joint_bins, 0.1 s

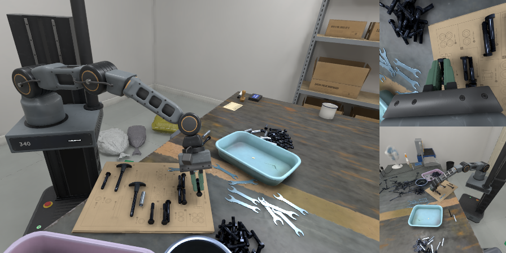R joints -55 73 40 148 -50 86, 519 532 72, 53 6 -85, -18 -97 -18, 9. Torso joints 464. Camera 998 359 540, -85 24 -46, 24 97 6

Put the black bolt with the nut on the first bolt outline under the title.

128 128 128 128 128 128 1 128
